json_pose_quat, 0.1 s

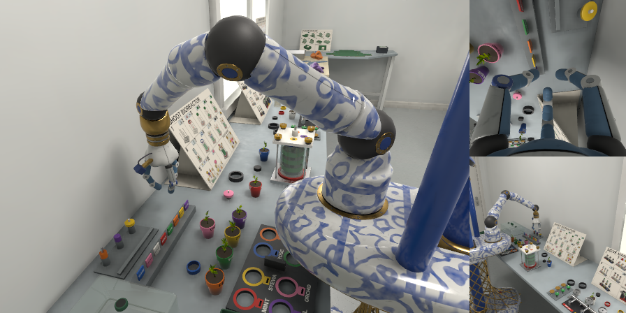R 556 94 137, 4 -6 -100, 90 -44 6, 32, tips 0 -24 147, 20 11 146, -21 12 146. Base. Camera 60 607 602, 40 -78 -48, -89 -45 -2
{"arm": {"position": [0.556, 0.094, 0.137], "rotation": [0.036, 0.848, 0.529, 0.003], "gripper": 0.032, "thumb": [0.000, -0.024, 0.147], "index": [0.020, 0.011, 0.146], "middle": [-0.021, 0.012, 0.146]}, "base": [0.000, 0.000, 0.000]}

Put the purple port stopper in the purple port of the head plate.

{"arm": {"position": [0.581, 0.149, 0.120], "rotation": [0.039, 0.801, 0.597, 0.003], "index": [0.021, 0.012, 0.146], "middle": [-0.020, 0.012, 0.146]}}
